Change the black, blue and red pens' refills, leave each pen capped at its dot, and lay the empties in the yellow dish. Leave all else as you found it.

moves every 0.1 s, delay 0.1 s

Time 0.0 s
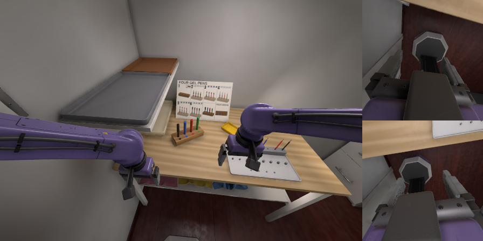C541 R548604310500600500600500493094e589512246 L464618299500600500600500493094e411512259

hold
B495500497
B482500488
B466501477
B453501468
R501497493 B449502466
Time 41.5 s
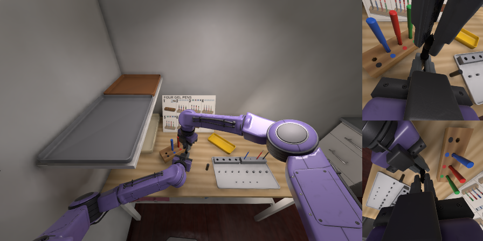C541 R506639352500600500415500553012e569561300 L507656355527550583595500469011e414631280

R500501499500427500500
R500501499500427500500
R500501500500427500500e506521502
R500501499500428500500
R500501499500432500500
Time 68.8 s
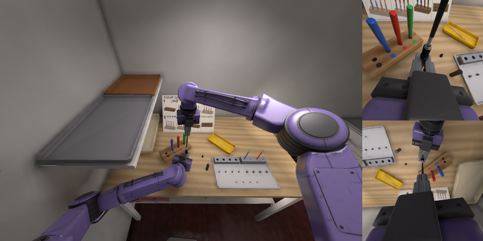C541 R506609352500600500400500492000e568548296 L507656355527550583595500469011e414630281

R500504500
R500505500
R500505500
hold
hold
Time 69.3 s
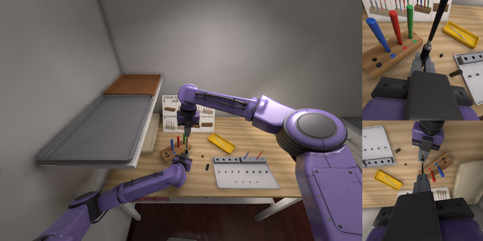C541 R506611352500600500400500492000e568549296 L507656355527550583595500469011e414630281

hold
hold
R500507500501500501500
R500516500
R501528500
R501536500e503517506
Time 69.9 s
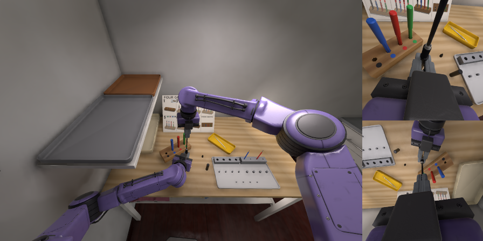C541 R506615353500600501400500492001e569550297 L507656355527550583595500469011e414630281

R501542499e503521507
R500543499
R500540499
R500534499
R500526499
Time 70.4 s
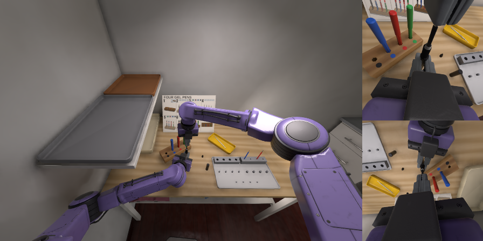C541 R506632352500600500400500492001e569558299 L507656355527550583595500469011e414630281

R500519500
R500511500
hold
hold
hold
R500501500500500500514
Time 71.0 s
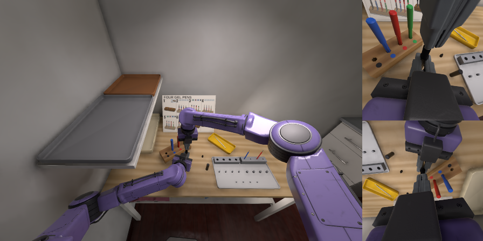C541 R506637352500600501400500492001e569560300 L507656355527550583595500469011e414630281

R500501500500500500511
hold
hold
R500495499
R500487499
R506479503500498500510
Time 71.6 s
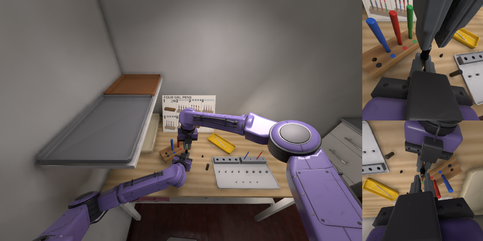C541 R506636352500600500400500492012e569560300 L507656355527550583595500469011e414630281

R518476509500496499500
R534480517499494499500e518500497
R550488526499492500500
R560503531500490500500
R563519532500488500500
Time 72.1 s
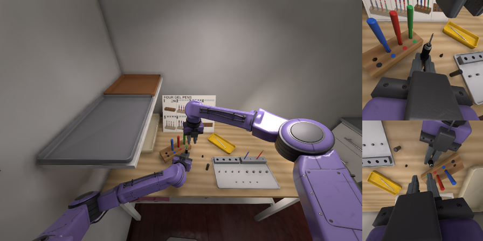C541 R518629358500600500401500485022e577560298 L508656355527550583595500469011e414630281

R553537526500490500500
R537554518
R520568510e501538504
R509576505e494541505
R503576501e490542504
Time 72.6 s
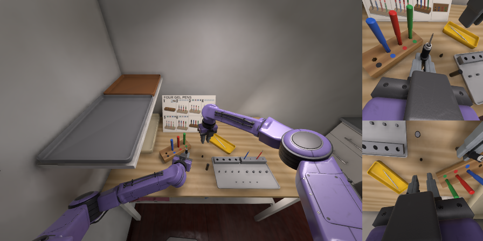C541 R535647367500600499403499475022e580573299 L507656355527550583595500469011e414630281

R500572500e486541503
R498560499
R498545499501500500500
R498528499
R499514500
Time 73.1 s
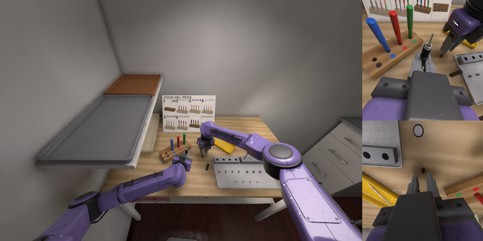C541 R536673367500600499403500475022e575586300 L507656355527550583595500469011e414630281

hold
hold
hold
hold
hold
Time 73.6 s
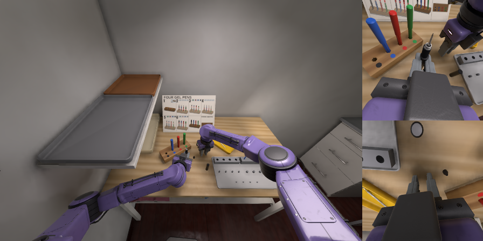C541 R536675367500600500403500475022e574587300 L507656355527550583595500469011e414630281

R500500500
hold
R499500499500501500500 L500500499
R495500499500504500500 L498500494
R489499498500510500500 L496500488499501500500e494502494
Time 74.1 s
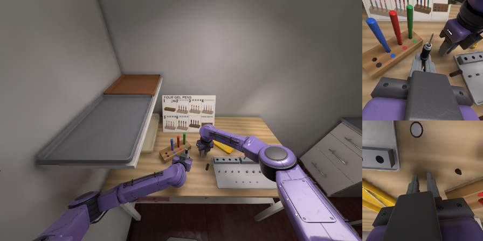C541 R535675367500600500403500476022e574587300 L507656355527550583595500469011e413630281

R478498497500518500500 L494500483
R469497495500526500500 L494500483
R462497494500532500500 L496500488
R460497494500535500500 L498500494
R460496494500535500500
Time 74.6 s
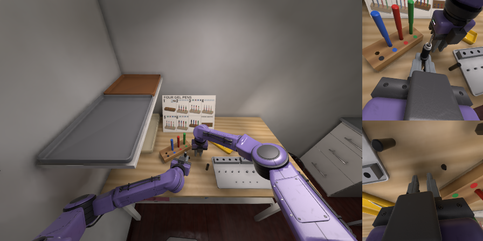C541 R523674365500600500401500511022e566585302 L506656349528550582595500468011e411631279

R463497495500532500500e474501501
R472501496500524500500
R482506497500515500500
hold
hold
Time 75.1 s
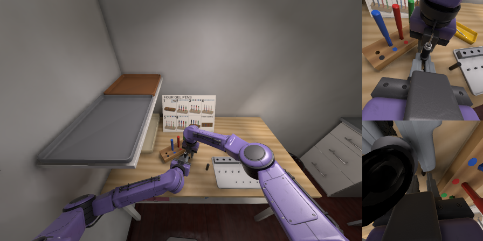C541 R512675364500600500409500542022e558586302 L506656349528550582595500468011e410631278

hold
hold
R500507499
R500513499
R500518499
R500517500
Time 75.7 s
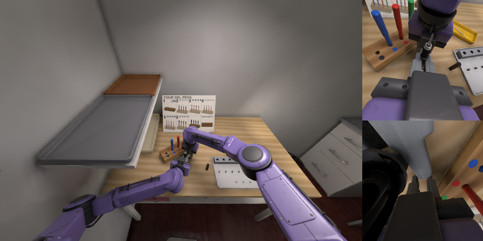C541 R512678363500600500409500542022e557589301 L505656349528550582595500468011e410631278

R500512500
R500507500501501500478
hold
hold
R501501500500500500500
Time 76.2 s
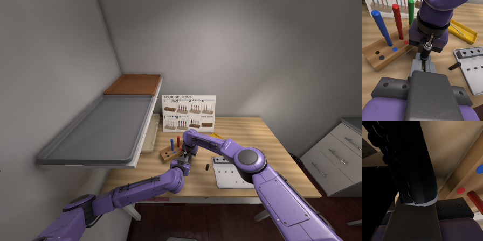C541 R512681364500600501410500543012e556590301 L506656349528550582595500468011e410631279

R501499500
R501493500
R500483500
R500464500
R500448499
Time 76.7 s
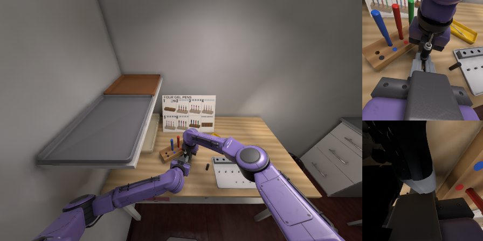C541 R512677363500600501410500543012e558587301 L505656349528550582595500468011e410631278

R500435500e518460504
R500428499e517458501
R500425499e514459499
R500424499e512461497 L500500501
R498425496 L502499506500499500500
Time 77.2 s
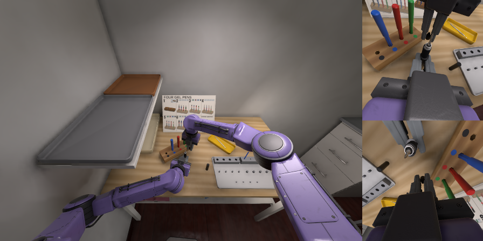C541 R512648363500600501410499543012e565569302 L505656349528550582595500468011e410631278

R497429494499497499500 L504499511
R496448492499483499500 L505499516
R496469492499468499500 L506499516e509500505
R496487491499456500500 L504500512
R495494491499452500500
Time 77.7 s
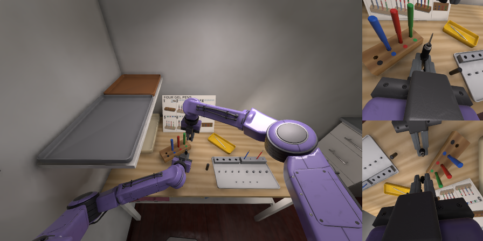C541 R511629361500600500401500516012e568560300 L507656355527550582595500469011e414631281

R495497490500451500500e509509501
R494498488500450500500e509511501
R494499488500450500500
R494499488500450500500
R494501488500451500500
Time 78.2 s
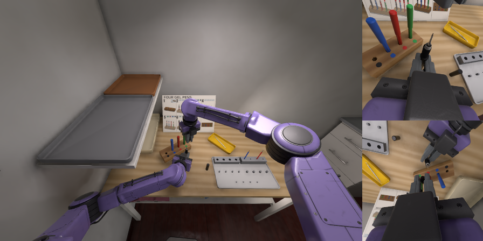C541 R509628356500600500415500448012e571564300 L507656355527550582595500469011e414631281

R494501489500452500500e506511501
R495503490499459500500e505514501
R496505492499468500500e503512501 L500500500
R497510495500480500500
R498513497
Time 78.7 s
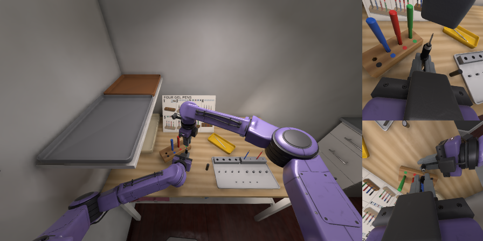C541 R507630352500600500454500411012e572568301 L507656355527550582595500469011e414631281

R499512498
hold
hold
hold
hold
R501505500
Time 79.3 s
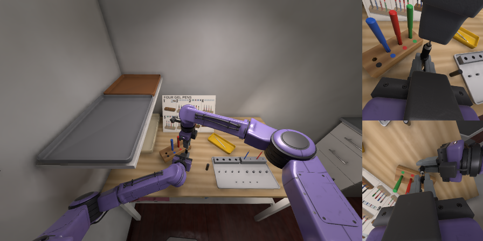C541 R506633352500600500457500410012e573570301 L507656355527550582595500469011e414631281

R501510501
R501515501
R501516501
R500514500
R500511500
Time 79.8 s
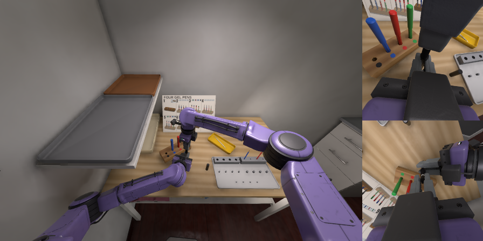C541 R507638352500600500457500410012e573572301 L507656355527550582595500469011e414631281

R500507500
hold
R500502500500500500500
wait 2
R500501499500523500500e500498500
R500501499500546500500
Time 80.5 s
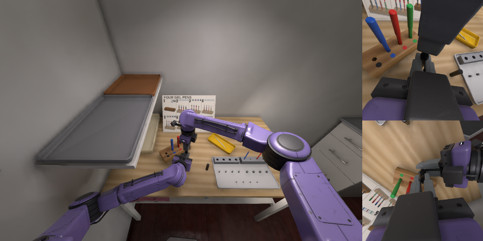C541 R507639352500600500456500410012e572573301 L507656355527550582595500469011e414631281

R500501500500565500500
R500501500500571500500e496484499
R500502500500573500500
R500501500500574500500
R501501500500574499500e492481498
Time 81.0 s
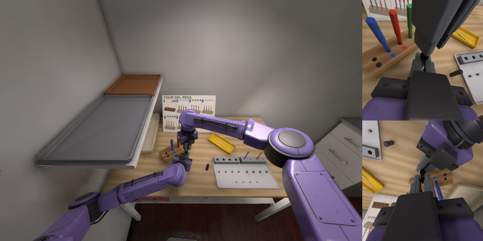C541 R506639352499600500402499478012e571566301 L507656355527550582595500469011e414631281

R501501499500574499500
R500501499500574499500
R500501499500574500500e490482497
R500501500500573500500
R501501500500573500500
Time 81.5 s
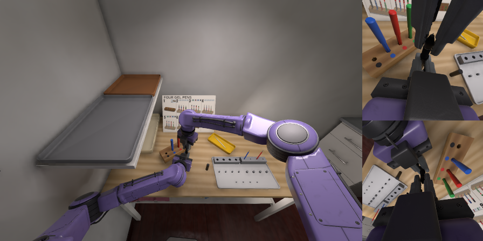C541 R507639352500600500432500573012e567558299 L508656355527550582595500469011e414631281

R501501500500574500500
R501501500500574500500e486482495
R500501499500574500500
R500501499500573500500
R501502500500573500500
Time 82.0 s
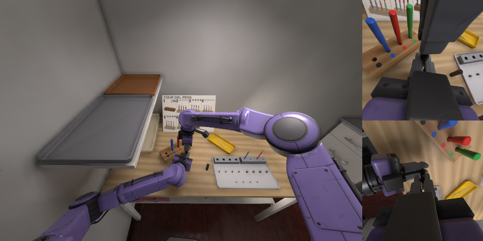C541 R507639352499600500530500596012e561550297 L508656355527550582595500469011e414631281

R501501500500573500500e482486494
R501501500500573500500
R501501500500574500500
R501501499500574500500
R500501499500573500500
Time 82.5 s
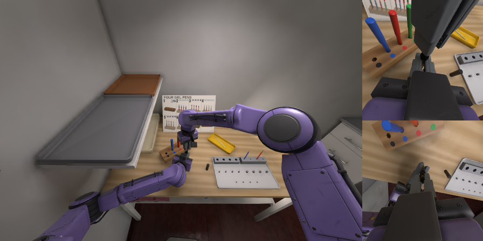C541 R507639352499600500597501523012e552544294 L508656355527550582595500469011e414631281

R500501499499568499500e478492492
R500501499499562500500
R500501500500547500500
R501501500500531500514
R500501500500516499508
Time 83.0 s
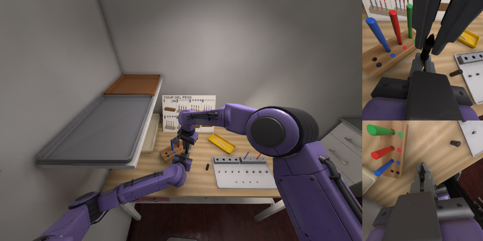C541 R507639352499600500580501440012e545541291 L507656355527550582595500469011e414631281

hold
R500500500500502500500
R500500500500496500500
R500500499500477500500
R500500499500454500500
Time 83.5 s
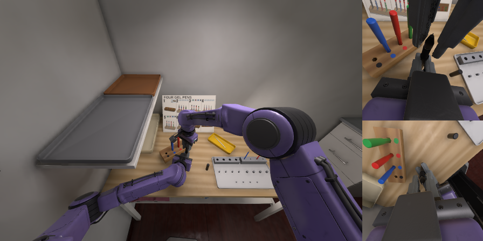C541 R507640352500600500576500434020e545541291 L507656355527550582595500469011e414631281

R500500500500437500500e522508509
R501500500500430500500
R501500500500428500500
R500499500500427500500
R500499500500427500500e522514508
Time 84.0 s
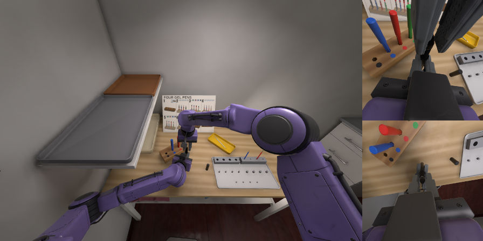C541 R507640352500600500598500517020e553545295 L507656355527550582595500469011e414631281

R500500500500427500500
R500500500500427500500
R500500500500427500500e520518507
R500500500500427500500
R500500500500427500500
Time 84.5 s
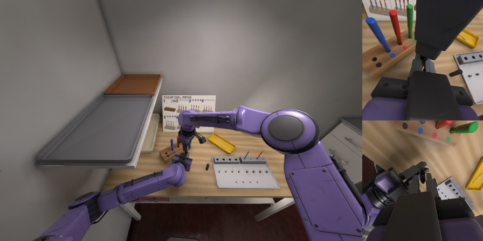C541 R507639352500600500534500594020e562552298 L507656355527550582595500469011e414631281

R500500500500427501500
R500500500500427501500e515519505
R500500500500427500500
R500500500501427500500
R500500500501427500500e511521504
